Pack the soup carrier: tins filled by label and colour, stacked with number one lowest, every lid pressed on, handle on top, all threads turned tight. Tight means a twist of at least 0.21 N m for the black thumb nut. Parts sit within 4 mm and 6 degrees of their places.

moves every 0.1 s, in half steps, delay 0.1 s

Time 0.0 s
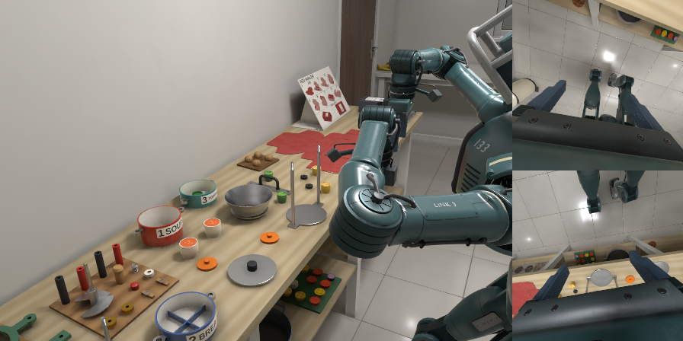C524 R594602521500600500454500411110e644560576 L561619451500600500547500589110e538579381

hold
B500499502
B501496508
B503492516
B505487524
B506484531
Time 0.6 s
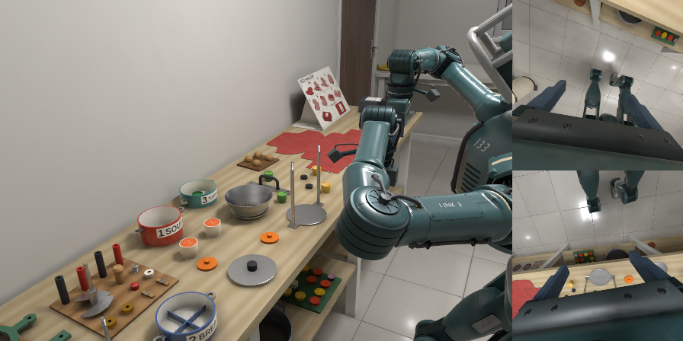C524 R592602521500600500457500410110e641560578 L561619451500600500544500590110e540579380

B507480539
B509477546
B510474552
B511471557
B512468562
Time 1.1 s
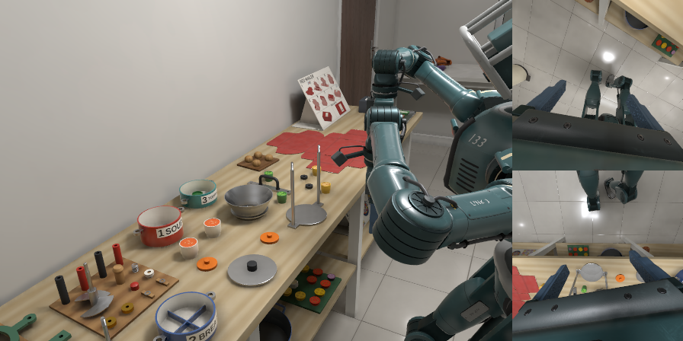C524 R582602524500600500472500404110e623560587 L563619449500600500528500596110e553579376

B514466567
B515465570
B515464572
B515463573
B515463575
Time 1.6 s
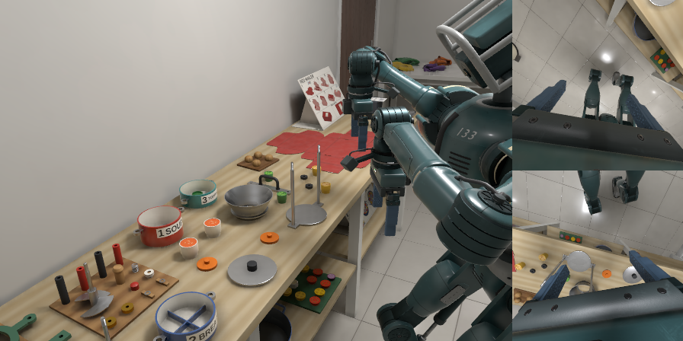C524 R565602525500600500501500400110e583560597 L568619448500600500500500600110e580579375

B515463575
B515463574
B515463573
B514465570
B513467567
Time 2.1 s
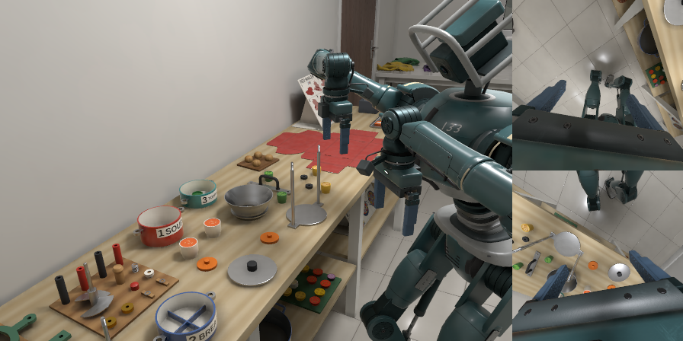C524 R548602521500600500528500404110e546560595 L572619448500600500473500596110e604579381

B512469562
B511471556
B510474551
B509477545
B507481538
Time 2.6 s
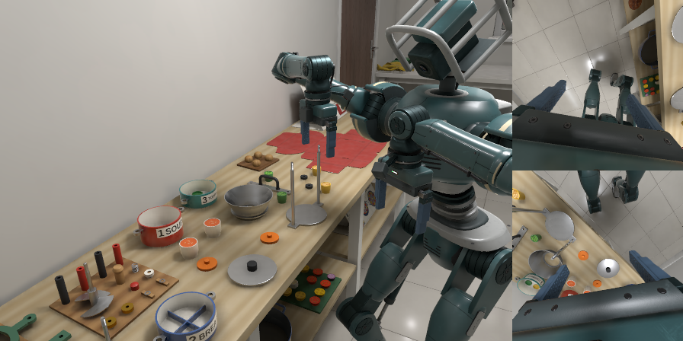C524 R538602516500600500546500411110e524560589 L575619448500600500455500589110e618579388

B506484531
B504488523
B503492516
hold
hold
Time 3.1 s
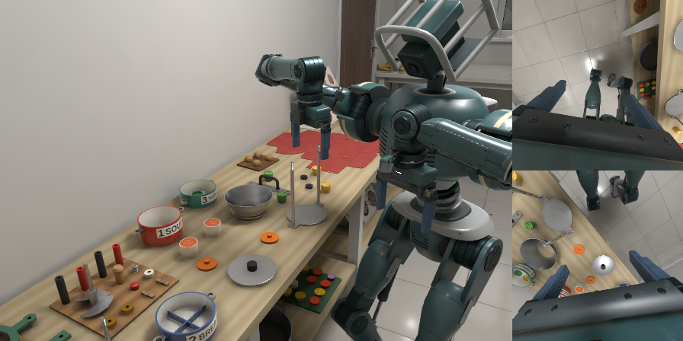C524 R533602512500600500554500416110e510560583 L576619448500600500447500585110e626579394

hold
hold
hold
R489514519500508500460
R477530540500516500460
R463548562500524500460
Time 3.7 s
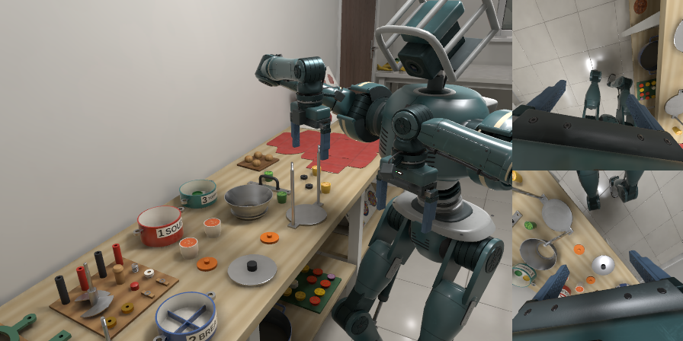C524 R532603513499600500552500414110e510561585 L577619448500600500447500585110e626579394

R455558578500530500500
R453564587501532498500
R456566586501532498500
R459568589502534501460
R467568589502534501460
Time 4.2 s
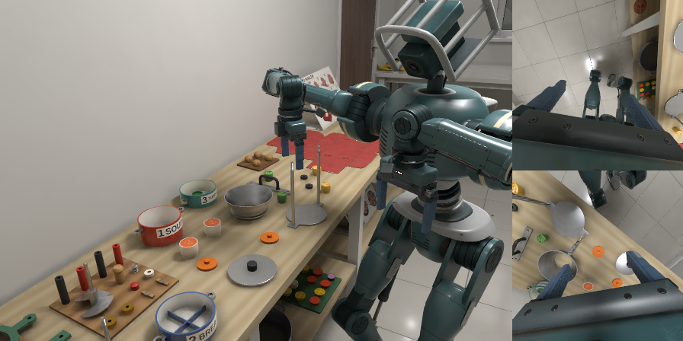C524 R520621536501600500524499403091e519580613 L576619448500600500447500585110e626579394

R473568591502530501466
R477570591502524501500
R484570592500516500500
R493572593500508500500e597548561
R499572595502504501500e603546555
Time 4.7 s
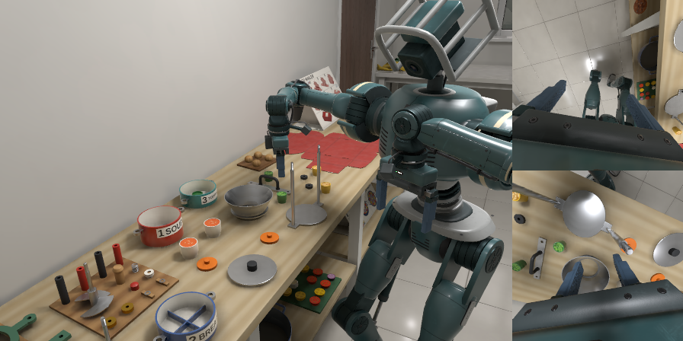C524 R514638558501600500503500400053e536592630 L576619448500600500447500585110e626579394

R503572593502504501500e602538543
R507570591500506500500e603530534
R512568587
R511554571502504501500
R507536549
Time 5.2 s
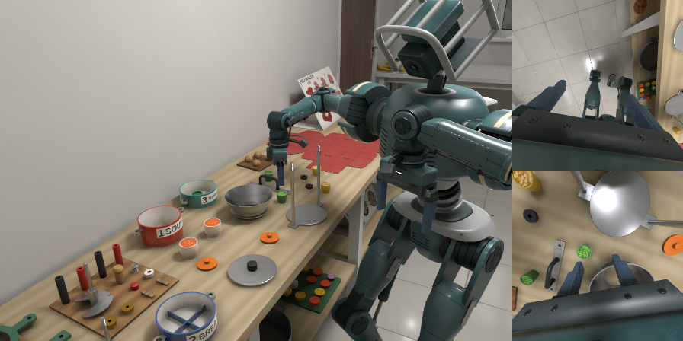C524 R515659585501600500498500400053e567602641 L577619448500600500447500585110e626579394

R503520527
hold
hold
hold
hold
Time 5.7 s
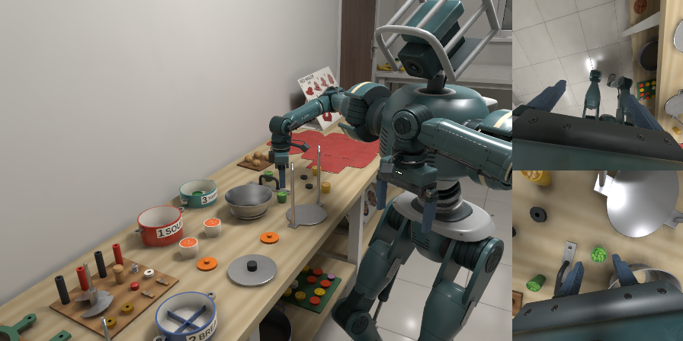C524 R516663590500600500497500400053e570602642 L576619448500600500447500585110e626579394

R497520498
R495540497498502499500
R496546499e485500497
R497540500e491502499
R498534499e490502497
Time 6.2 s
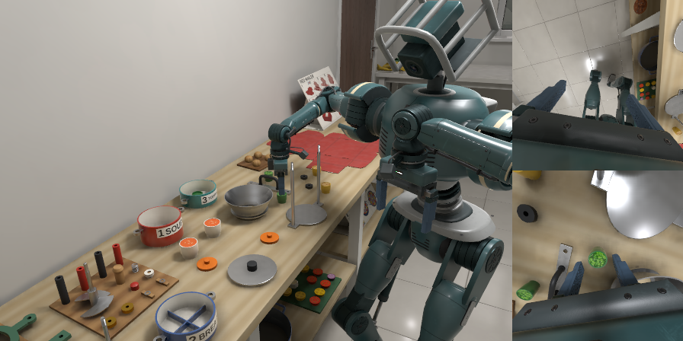C524 R515670590501600500496500400053e568601642 L576619448500600500447500585110e626579394

R498530499e491500499
R500518500
hold
hold
R500500500500500500481
hold
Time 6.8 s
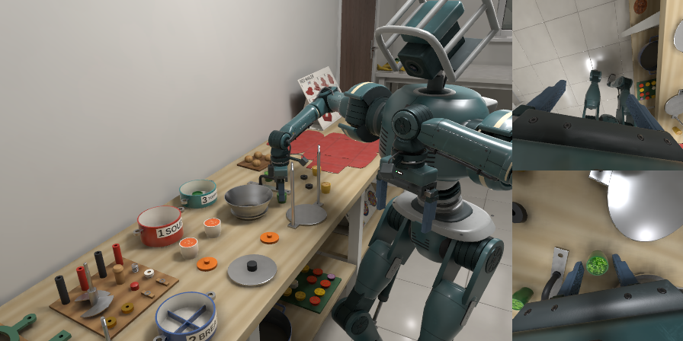C524 R515675589501600500496500400053e566601641 L577619448500600500447500585110e626579394

hold
hold
hold
hold
R500476500
R498448499
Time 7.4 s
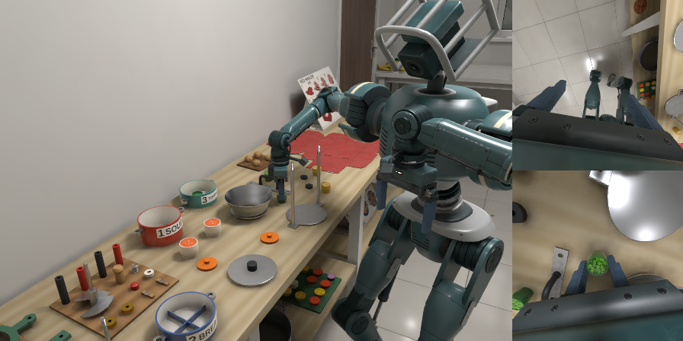C524 R515675589501600500496500400036e566601641 L577619448500600500447500585110e626579394

R491420499e509504501
R477406501500504500500e495510497
R454412499500516500500e466502493
R430432499500532500500e438488488
R408464499501546498500e421486481
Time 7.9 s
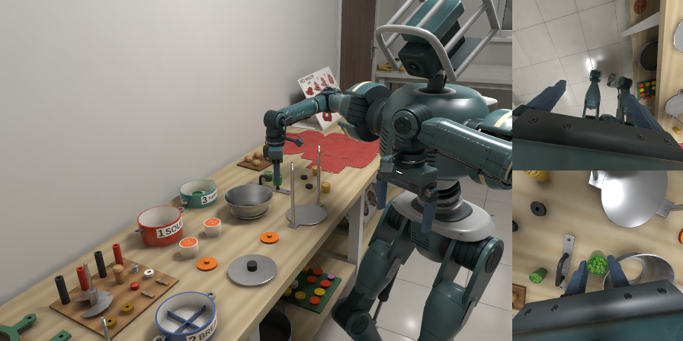C524 R510655589500600499491499400036e565602641 L577619448500600500447500585110e626579394

R394486501500554500500
R387500501502554501500
R387506501502554501500
R384508501502554501500
R384510501502552501500
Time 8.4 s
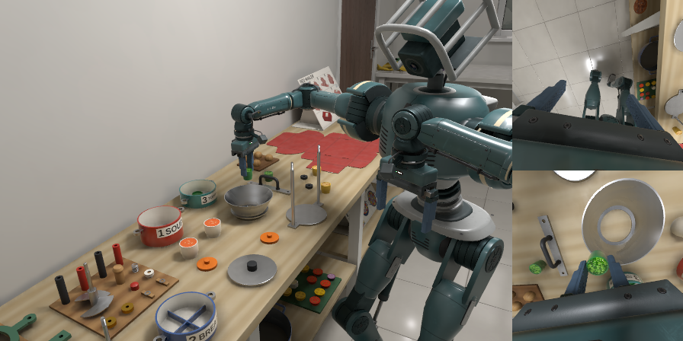C524 R482650589501600499447500415036e543595634 L577619448500600500447500585110e626578394

R384510501502552501500
R387512501500554503500
R393516503500554503500
R404520504502552501500
R427526502502540501500
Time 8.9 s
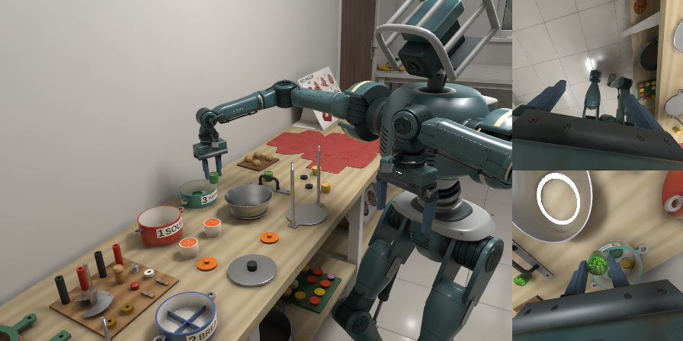C524 R452653589501600499413500451036e521588617 L577619448500600500447500585110e626578394

R449528503502524504500
R473520503502512504500
hold
R499502502500500500500
R500500503
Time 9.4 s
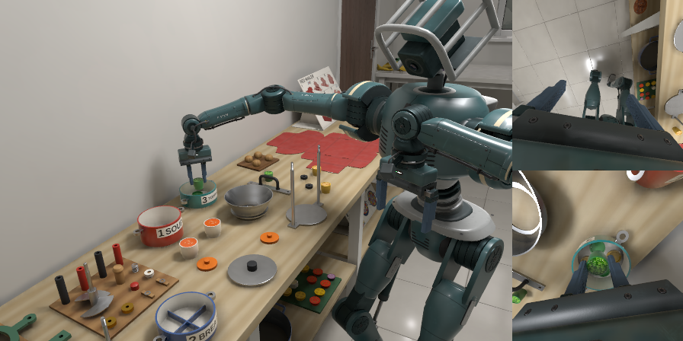C524 R440657589500600499404500471036e513589606 L576619448500600500447500585110e626578394

hold
R500500500502500501500
R501498496514500505500
R502504494521500508500
R502532494515500506500
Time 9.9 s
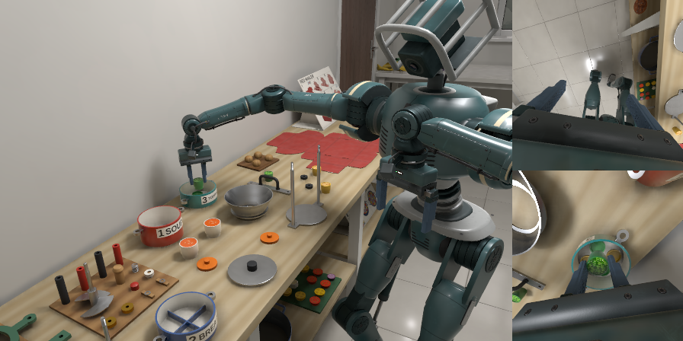C524 R440657589499600503404500470036e513589606 L576619448500600500447500585110e626578394

R501560498506500502500
R502560501
R500540500
R500528500
R500522500
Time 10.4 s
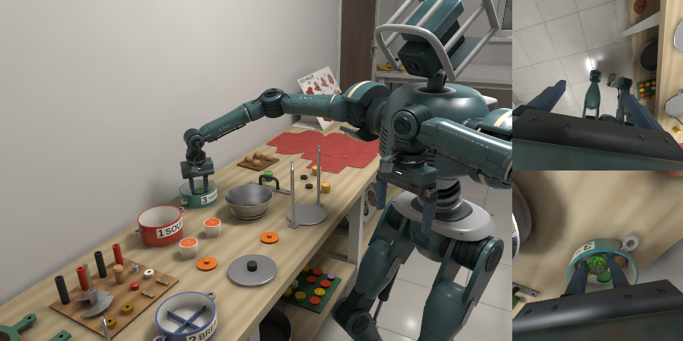C524 R440669589496599510404500470036e511592604 L576619448500600500447500585110e626578394

R500514500
hold
hold
hold
R500500500500500500508
hold
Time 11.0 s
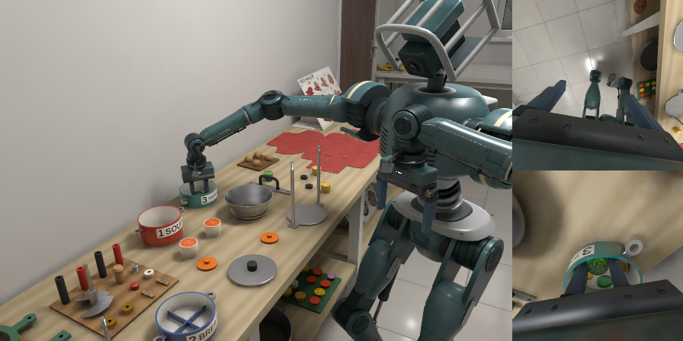C524 R440672589496599510405500470036e511594603 L576619448500600500447500585110e626578394

hold
hold
R500486500
R500460500
R507438510500506500500
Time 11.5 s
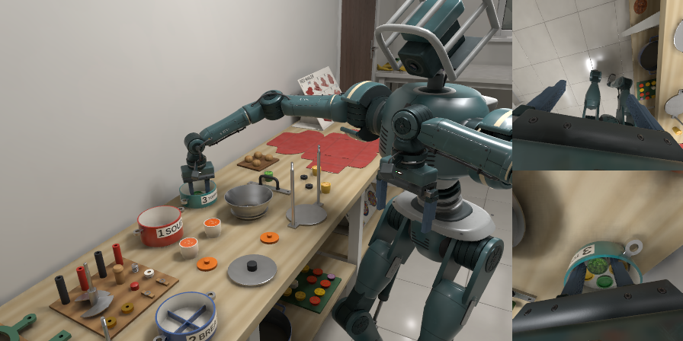C524 R440671589496599510405500470044e511593603 L576619448500600500447500585110e626578394

R521428532500516500500
R537444558497528500506
R554476582496540502500
R564500597496546502500
R567506599497548500500
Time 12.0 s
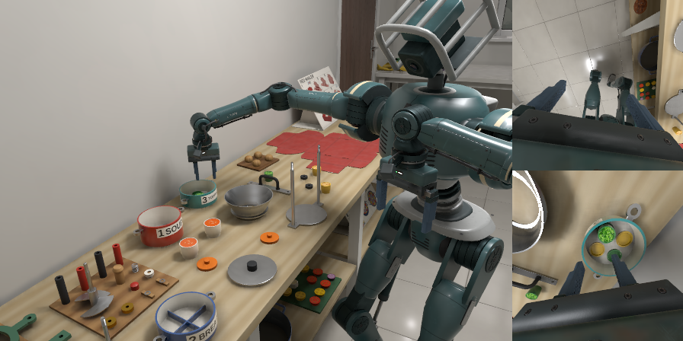C524 R450657603497600509400498494050e525590621 L576619448500600500447500585110e626578394

R566506598497548500500
R564506599497548500500e575524553
R564506599496548502500e574530545
R564506599496548502500e574528540
R567506599497550500500e570524532
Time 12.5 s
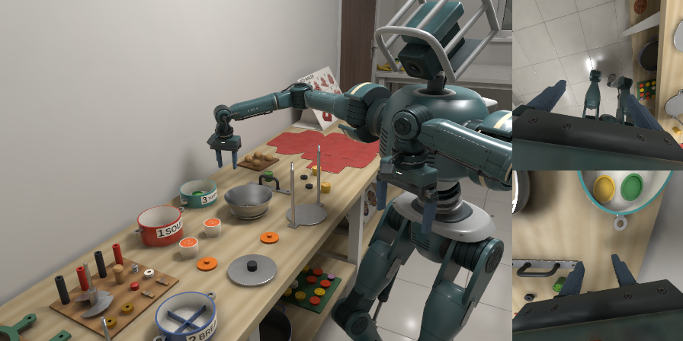C524 R468659630499600506408497539050e545597635 L576619448500600500447500585110e626579394

R566506601497550500500e568522526
R564506599497548500500e559520520
R564506599497548500500e553516515
R566506601499548502500e550512513
R564504599499548502500e540510509
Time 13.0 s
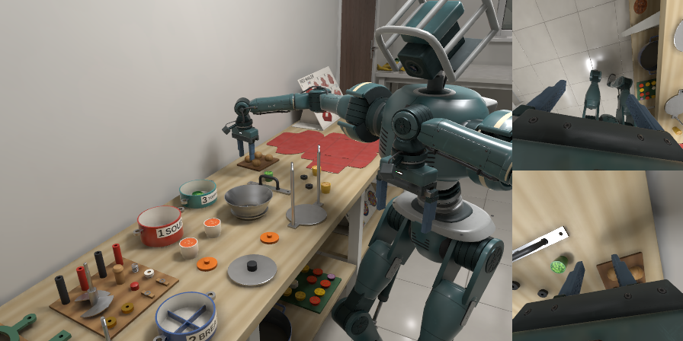C524 R486661657501600502435499576050e560602640 L577619448500600500447500585110e626579394

R564506599497548500500e531508505
R563506598496548502500e522506503
R556506586499542502500e516502502
R543504567499532502500e504500501
R524502542500520500500e500500497
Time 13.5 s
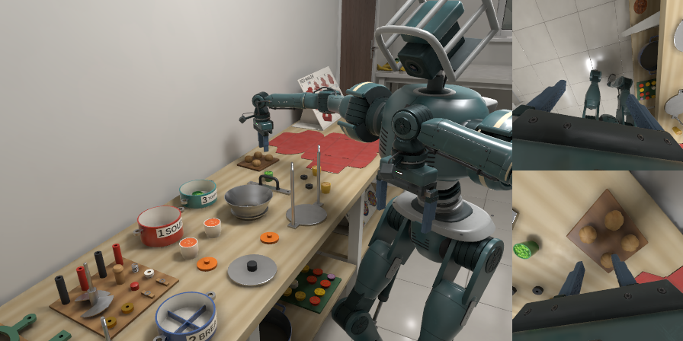C524 R501662680500600499469501595050e565603641 L577619448500600500447500585110e626579394

R510500517
hold
hold
hold
R500520500
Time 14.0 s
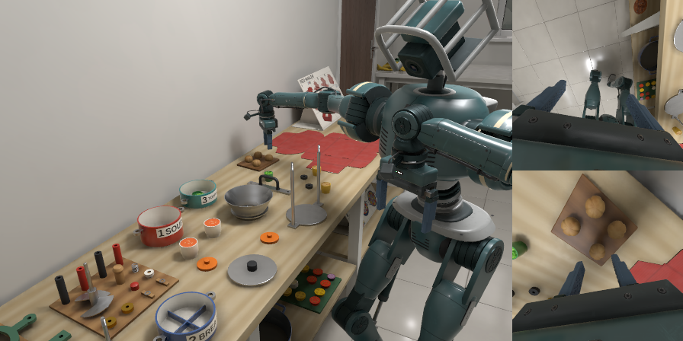C524 R504663685500600499477501597050e565603641 L577619448500600500447500585110e626579394

R500538500
R500542500
R500538500
R498534499
R500528500
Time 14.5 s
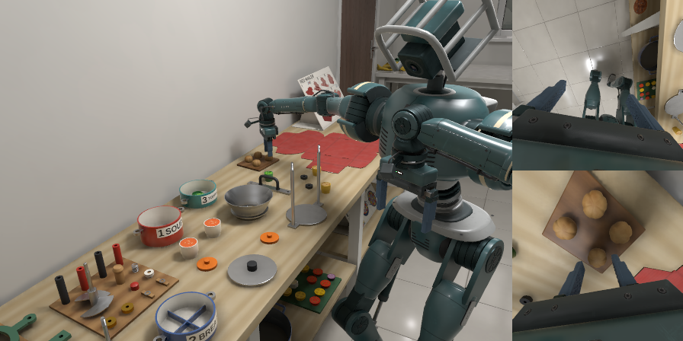C524 R504672685500600499477501597050e564605640 L577619448500600500447500585110e626579394

R500516500
hold
hold
R500500500502500501480
hold
R500500500500500500500
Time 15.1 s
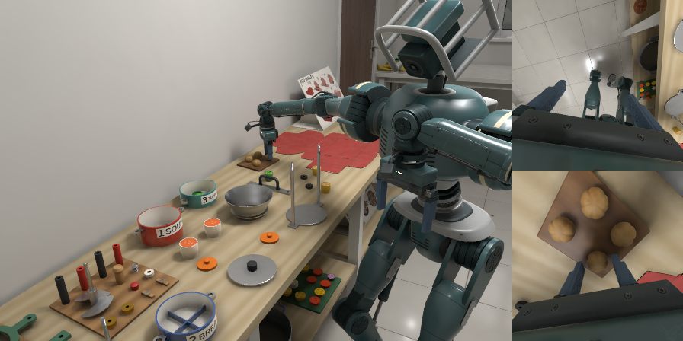C524 R504675685499600500477500597050e563606640 L576619448500600500447500585110e626579394

hold
hold
hold
hold
hold
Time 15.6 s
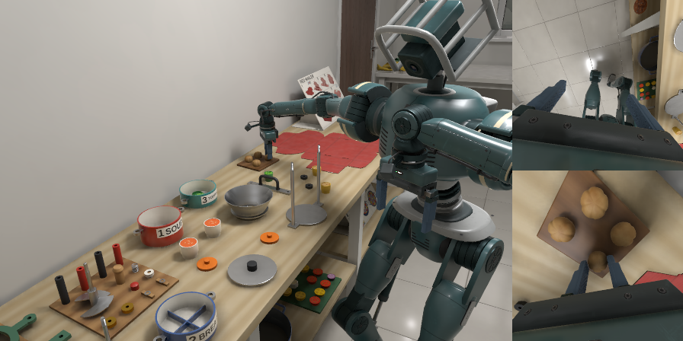C524 R504675685499600500477500597033e563606640 L577619448500600500447500585110e626579394

hold
hold
R500472500
R500444490e520486507
R496440453
R491452413
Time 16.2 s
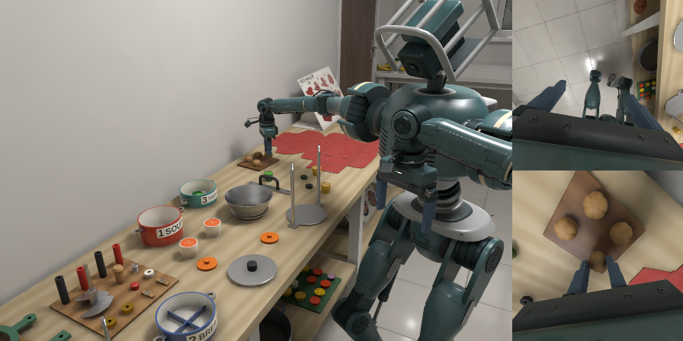C524 R504667683499600500477500597031e568604641 L576619448500600500447500585110e626579394

R488468389
R488480379e536508501
R488486374
R488488371
R490488373498502499500e500500500
